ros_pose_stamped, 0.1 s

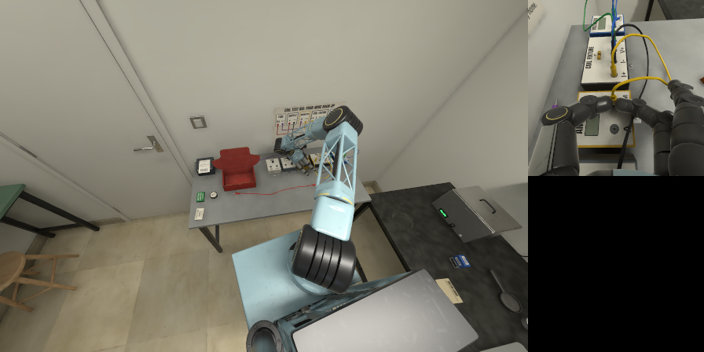R 710 -403 64, -12 -75 -65, -97 22 -8, 3, tips 0 -17 161, 30 95 177, 0 9 160, -30 99 175. Camera 8 179 1027, 56 -20 -80, -34 -94 0
pose: {position: {x: 0.7102, y: -0.4027, z: 0.0645}, orientation: {x: 0.553, y: -0.721, z: 0.288, w: 0.303}}
gripper: {position: 0.0025}
thumb: {thumb_x: 0.0000, thumb_y: -0.0173, thumb_z: 0.1611}
index: {index_x: 0.0303, index_y: 0.0949, index_z: 0.1767}
middle: {middle_x: 0.0000, middle_y: 0.0085, middle_z: 0.1605}
ring: {ring_x: -0.0303, ring_y: 0.0995, ring_z: 0.1749}

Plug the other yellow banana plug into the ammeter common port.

pose: {position: {x: 0.7094, y: -0.4024, z: 0.0533}, orientation: {x: 0.555, y: -0.721, z: 0.284, w: 0.304}}
gripper: {position: 0.0000}
thumb: {thumb_x: 0.0000, thumb_y: 0.0037, thumb_z: 0.1465}
index: {index_x: 0.0303, index_y: 0.0948, index_z: 0.1767}
middle: {middle_x: 0.0000, middle_y: -0.0174, middle_z: 0.1407}
ring: {ring_x: -0.0303, ring_y: 0.0992, ring_z: 0.1750}
